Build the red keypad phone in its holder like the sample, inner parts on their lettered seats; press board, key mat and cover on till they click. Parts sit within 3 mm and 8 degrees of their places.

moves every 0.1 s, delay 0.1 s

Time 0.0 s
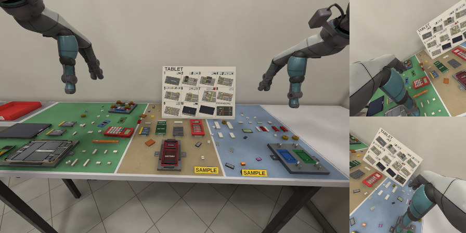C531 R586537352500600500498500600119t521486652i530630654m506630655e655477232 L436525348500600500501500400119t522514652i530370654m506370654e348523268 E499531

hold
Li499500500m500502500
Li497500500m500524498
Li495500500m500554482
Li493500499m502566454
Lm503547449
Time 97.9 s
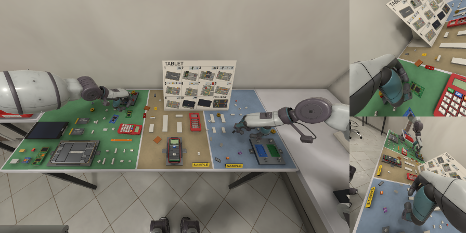C553 R587637327500600500410500543011t524535633i526581635m509554593e675543234 L430651380500600500445499416000t524456634i528431636m509445581e346544284 E500553

L546500462500486500500
L549500460501485500500
L550500459501485500500e511522513
L550500459500486500500e517521521
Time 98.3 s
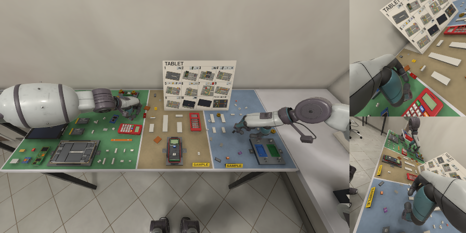C553 R587637327500600500410500543011t524535633i526581635m509554593e675543234 L451651362500600500465500406000t524456634i528431636m509445581e348555285 E500553

L549500459500486500500e523523527
L549502458500485500500e529528532
L550501458500485500500e536532535
L550500459500486500500e544534538
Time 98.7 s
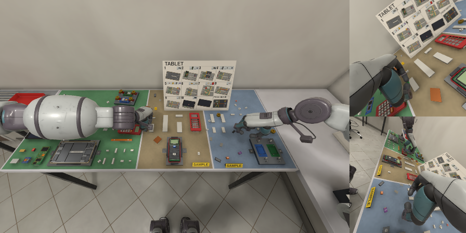C553 R587637327500600500410500543011t524535633i526581635m509554593e675543234 L471651345500600501486501401000t524456634i528431636m509445581e359567298 E500553

L549501460499486500500e550536538
L545503462499487501500e554534537
L539502467499489501500e554526534
L528505476499492501500e543520524
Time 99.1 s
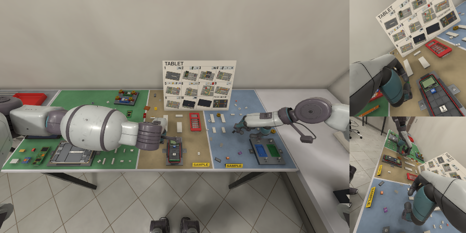C553 R587637327500600500410500543011t524535633i526581635m509554593e675543234 L489651331501600501504500400000t524456634i528431636m509445581e375577309 E500553

L518509484499495501500e529517513
L509509492500497501500
L504508497
L500506499
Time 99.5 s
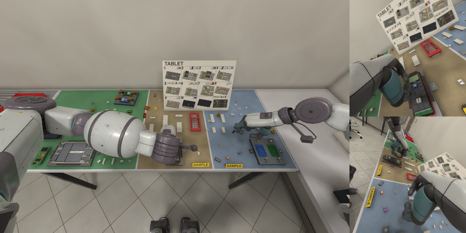C553 R587636327500600500410500543011t524535633i526581635m509554593e675543234 L498654323500600501513501401000t524456634i528431636m509446581e388585315 E500553

L500504500
hold
hold
hold
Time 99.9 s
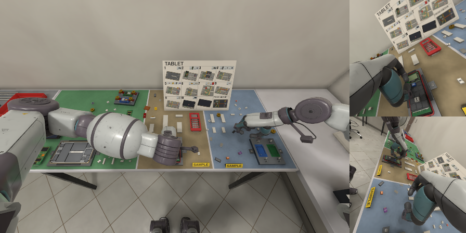C553 R587637327500600500410500543011t524535633i526581635m509554593e675543234 L498655323500600500513500401000t524456634i528431636m509446581e388586315 E500553

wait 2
L499505499
L499509498
L499510498
L500507499
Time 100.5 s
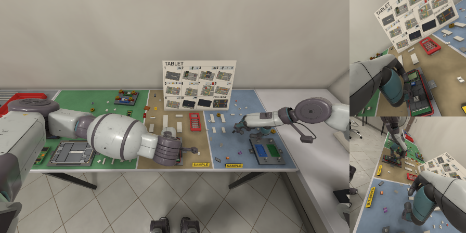C553 R587637327500600500410500543011t524535633i526581635m509554593e675543234 L497657322500600500513500401000t524456634i528431636m509445581e388587314 E500553

hold
L500501500
hold
hold
hold
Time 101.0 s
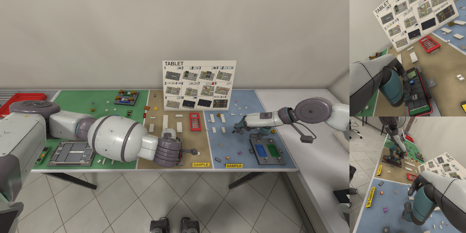C553 R587637327500600500410500543011t524535633i526581635m509554593e675543234 L497659322500600500513500401000t524456634i528431636m509445581e388588314 E500553

Lt500498499i500503498
L500501500t501500500i500501500
Lt500501500i500499500
L500499500t500501500
L498491501t500502500i500498500e497492502
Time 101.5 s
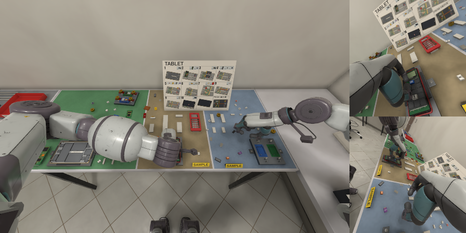C553 R587637327500600500410500543011t524535633i526581635m509554593e675543234 L497659322500600500513500401000t524457634i527431636m509445581e388588314 E500553

L493483505500501500500t500503500i500496500m500500502e491484502
L479481517500504500500t500505499i499493499m500500507e472473493
L464487527499507500500t500508499i499491499m500500508e454466481
L452491537500508500500t500510500i498490499m500500507e444460470
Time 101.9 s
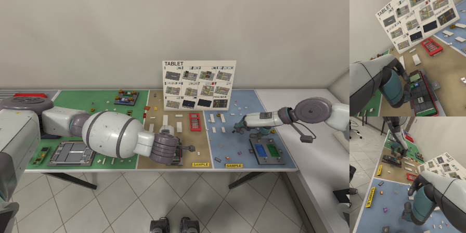C553 R587637327500600500410500543011t524535633i526581635m509554593e674543234 L491653327500600500509500400005t524461633i527425636m509446586e377578311 E500553

L447497540500509500500i499492500m499500505e444462463
L445499541500509499500t500503500e449465460
L446500541500509499500m500500502e455469460
L446500541500509500500e462472461
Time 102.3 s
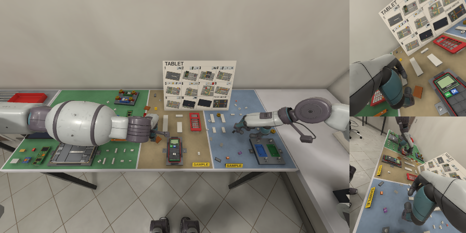C553 R587637327500600500410500543011t524535633i526581635m509554593e675543234 L470652343500600500496500400018t524469633i526416635m508446592e357563296 E500553

L446499542500509500500e470474464
L446500541500509499500e475477468
L446500541500509499500e480480473
L446501540500509500500e485483479
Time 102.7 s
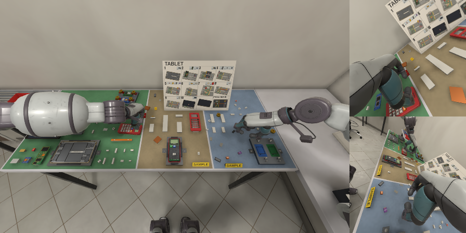C553 R587637328500600500410500543011t524535633i526581635m509554593e675543235 L448652361500600500483500401017t524469633i526416635m509446593e347554283 E500553

L446499541501509500500e489484484
L447500541500509500500e493485490
L447500541500509499500e497486496
L447498541500509499500e500485502
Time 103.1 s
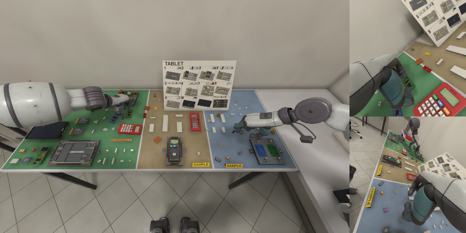C553 R587637328500600500410500543011t524535633i526581635m509554593e675543235 L426652378500600499470499405017t524469633i526416635m509446593e344547279 E500553

L447501539500509500500e503486508
L451500538501509500500
L454498536501508500500
L456500534500508501500
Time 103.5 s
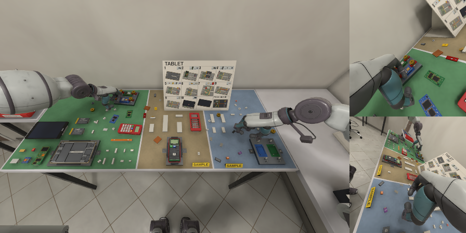C553 R587637328500600500410500543011t524535633i526581635m509554593e675543234 L404652394501600500458500409017t524469633i526415635m509446593e345543282 E500553

L456501533500508501500
L463502528500507500500
L473503521500505500500
L483504513
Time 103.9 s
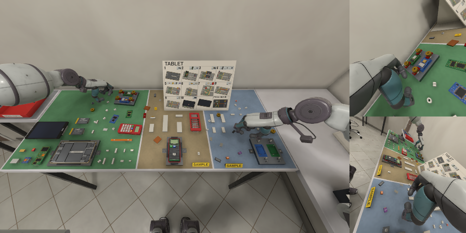C553 R587637328500600500410500543011t524535633i526581635m509554593e675543234 L389652405500600499449500414017t524469633i526415635m509446593e348548286 E500553

L491505507501501501500
L497506503
L499505501
hold
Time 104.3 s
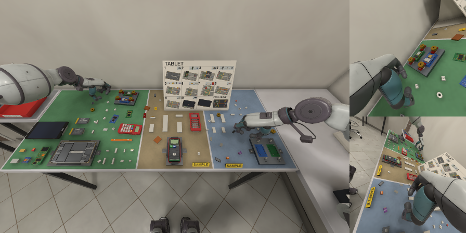C553 R587637328500600500410500543011t524535633i526581635m509554593e675543235 L384654410500600500447500415017t524469633i526415635m509446593e349552288 E500553

L499501500500500500500
hold
hold
hold
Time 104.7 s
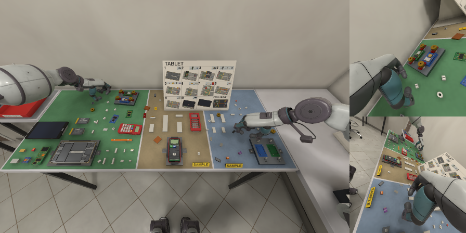C553 R587637328500600500410500543011t524535633i526581635m509554593e675543234 L384655410500600500447500415017t524469633i526415635m509446593e350552288 E500553

L504506497500501500500t500498500i500502500
L507512495t500495500i500505500
L508517494500501500500e502504502
L507518496i501505500e503504503
L505516497t500498500i501505500
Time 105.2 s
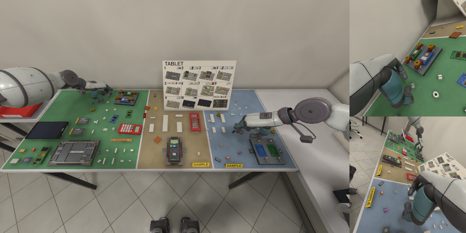C553 R587637328500600500410500543011t524535633i526581635m509554593e675543235 L386659408500600500446500416012t524465633i526420635m509446593e350554289 E500553

L503514498i501505500
L501508500t500498500i500505500
L500505500t500497500i500505500
Lt500496500i500505500
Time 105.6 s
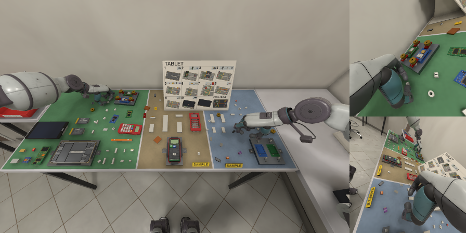C553 R587637328500600500410500543011t524535633i526581635m509554593e675543235 L387664407500600500446500416006t524462633i527425635m509446593e351556290 E500553

Lt500496500i501505500
Lt500496500i501505500
Lt500501500i500501500
Lt500498498i500502498m500500499
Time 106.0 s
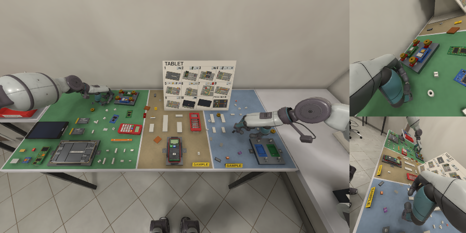C553 R587637328500600500410500543011t524535633i526581635m509554593e675543235 L387665407500600500446500416001t524459634i527430636m509446593e351556290 E500553

Lt500497498i500503498m500501496
hold
Lt501495498i501504498m500500496
L500499500t501495499m500500496
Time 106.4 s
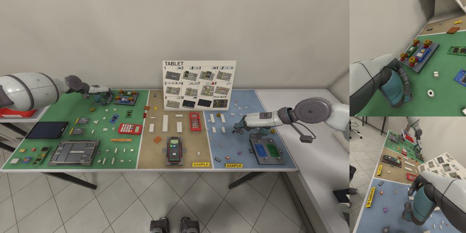C553 R587637328500600500410500543011t524535633i526581635m509554593e675543235 L387665407500600500446500416000t524459633i527431636m509447590e351556290 E500553

L500491500m500500496
L501481499500501500500m500500496
L507470495500507500500
L516466488500516500500m500499497e493489492
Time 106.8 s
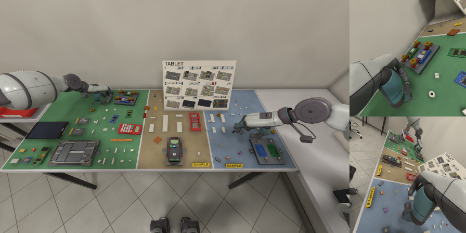C553 R587637328500600500410500543011t524535633i526581635m509554593e675543234 L388660407500600500445500417000t524459634i527431636m509446584e349553288 E500553

L528474478500528500500e496496495
L538487470499538500500e501505501
L544498466499544500500e506511508
L545501466499545499500e510510514
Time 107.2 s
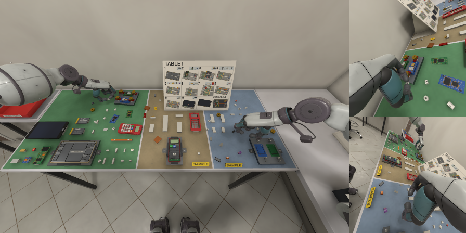C553 R587637328500600500410500543011t524535633i526581635m509554593e675543235 L400651397499600501415500447001t524459634i527431636m509445582e349554287 E500553

L546501466498545499500e513508518
L545500466498545500500e516507522
L545500465498546500500e519506525
L545500465499546500500e521504526
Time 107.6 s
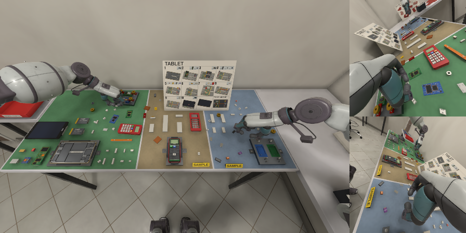C553 R587637327500600500410500543011t524535633i526581635m509554593e675543234 L418651383499600501400499509001t524459634i527431636m509445582e354556294 E500553

L546501466499545500500e524503528
L546501466498545500500e526502530
L545501466498545500500e528502531
L546501465498545501500e531502531
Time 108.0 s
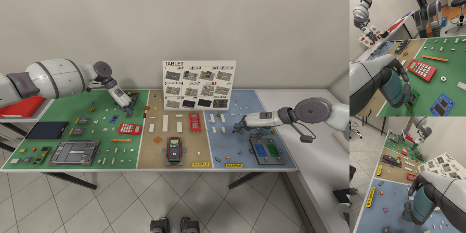C553 R587637327500600500410500543011t524535633i526581635m509554593e675543234 L437650369500600501426499567001t524459634i527431636m509445582e364557305 E500553

L546500465499545501500e533501531
L546500465499545501500e536500531
L545501464499545501500e538501531
L546500465499545501500e541500531
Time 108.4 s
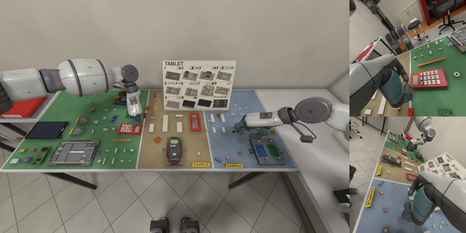C553 R587637327500600500410500543011t524535633i526581635m509554593e675543235 L455651354500600501481499598001t524459634i527431636m509445582e377557317 E500553

L546501465499545501500e545500531
L545501465499545501500e548500530
L545500465499545500500e550499527
L545500465499545500500e553500526
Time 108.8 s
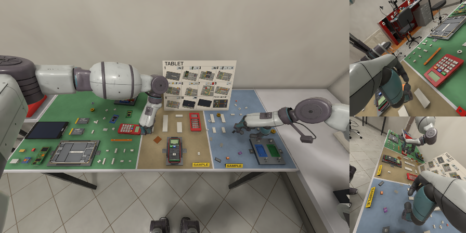C553 R587637327500600500410500543011t524535633i526581635m509554593e675543234 L471651342500600501537499593001t524459634i527431636m509445582e391557326 E500553

L545500465500544501500e556499524
L544501465500543501500e562489524
L541500469500540500500e564479522
L535501473500535500500e557483516
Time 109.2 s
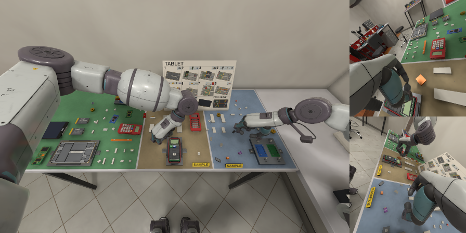C553 R587637328500600500410500543011t524535633i526581635m509554593e675543234 L492651326500600500589500545001t524459634i527431636m509445582e421552339 E500553

L525505479500526500500
L516507487500517500500
L508509494499508500500
L503509497
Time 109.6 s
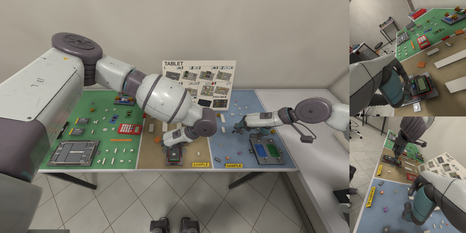C553 R587637327500600500410500543011t524535633i526581635m509554593e675543234 L502653318500600500599500512001t524459634i527431636m509445582e434552342 E500553

L500506499500500500500
L500503500
hold
L500501500
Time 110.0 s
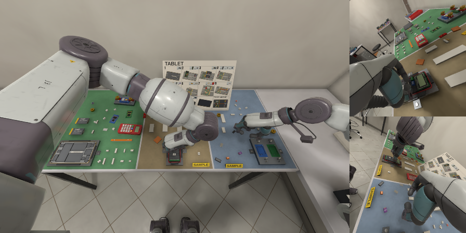C553 R587637327500600500410500543011t524535633i526581635m509554593e675543234 L502655318500600500599500511001t524459634i527431636m509445582e435553342 E500553

hold
hold
hold
L499502501
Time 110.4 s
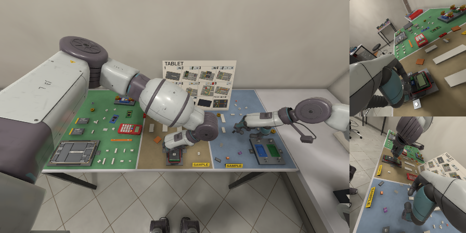C553 R587637327500600500410500543011t524535633i526581635m509554593e675543234 L502655318500600500599500512001t524459634i527431636m509445582e434554342 E500553

L497504501500501500500
L497506501
L498507501
L499506500
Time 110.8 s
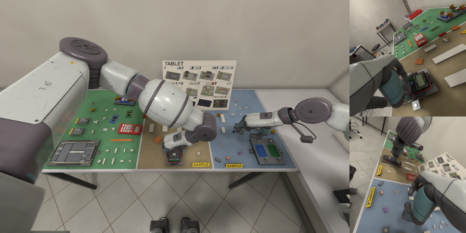C553 R587637327500600500410500543011t524535633i526581635m509554593e675543234 L501658318500600500599500511001t524459634i527431636m509445582e434555341 E500553

L500504500
hold
hold
hold
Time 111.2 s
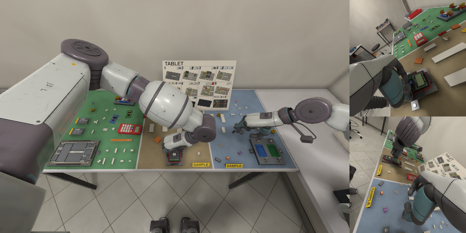C553 R587637327500600500410500543011t524535633i526581635m509554593e675543234 L501659318500600500599500511001t524459634i527431636m509445582e434555341 E500553

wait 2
Lt501498499i500502499
Lt500499500i500501500
Lt500501500i500499500
L500498501
L498491501500498500500t500502500i500498500
